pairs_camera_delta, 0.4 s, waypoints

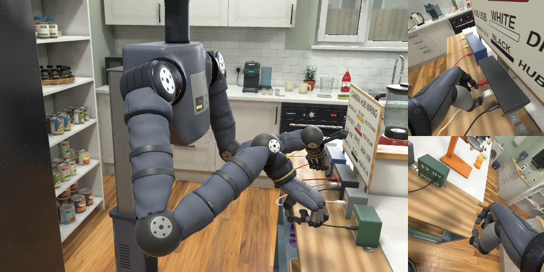R 246 222 864, -1 95 30, 95 11 -30, 4, tips 18 33 106, 18 61 108, 6 43 74, -10 40 66, -22 39 59. L 462 146 1320, 35 91 22, -18 29 -94, 11, tips 15 -28 124, 15 -65 125, 6 -44 74, -10 -40 66, -21 -39 60. Base. Camera 607, 1 -95 -30

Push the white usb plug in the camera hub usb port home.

R: position x=+0 y=+0 z=+0 grip=-1 thumb thumb_x=+1 thumb_y=+0 thumb_z=+0 index index_x=-1 index_y=+0 index_z=+1 middle middle_x=+0 middle_y=+0 middle_z=+0 ring ring_x=+0 ring_y=+0 ring_z=+0 little little_x=+0 little_y=+0 little_z=-1 | L: position x=+11 y=+22 z=+6 rotation rx=+0.0 ry=+0.1 rz=+0.0 grip=+1 thumb thumb_x=+0 thumb_y=+0 thumb_z=+0 index index_x=+0 index_y=-1 index_z=+0 middle middle_x=+0 middle_y=+0 middle_z=+0 ring ring_x=+0 ring_y=+0 ring_z=+0 little little_x=+1 little_y=+0 little_z=+0 | base forward=+0 left=+0 turn_left=+0.0
